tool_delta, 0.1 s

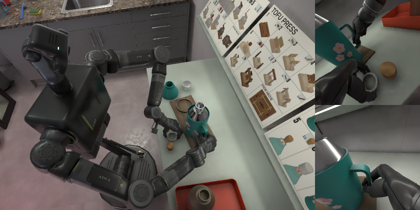R 191 954 453, -12 71 70, 98 0 17, 0, tips 15 41 124, 24 50 125, 6 50 126, -10 41 60, -22 41 54. L 20 1013 486, -1 99 -14, -100 0 7, 56, tips 15 -9 125, 24 -80 126, 6 -80 126, -10 -41 66, -21 -40 59. Base. Camera 1849, -5 82 58, 100 7 0

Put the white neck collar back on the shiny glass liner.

R500500500t500503499i499497499m500498498r500500500l500500500 L500500500500500500483t500486499i499506499m500504498r500500497l500500498 B500500500
